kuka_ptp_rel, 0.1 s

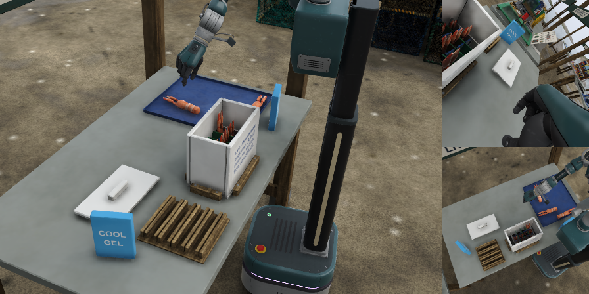R joints 111 27 -124 117 65 -27 26, 466 66 251, 22 -4 -97, 23 97 1, 25, tips 15 20 124, 15 74 125, 6 44 74, -10 40 66, -21 39 59. Torso joints 730. Base. Camera -4 1546 1063, 18 -79 -58, -97 -25 4

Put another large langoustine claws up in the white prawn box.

PTP_REL {A1 -2.32, A2 2.05, A3 1.70, A4 -4.32, A5 9.81, A6 -1.43, A7 -12.29}
GRIP(25.4)
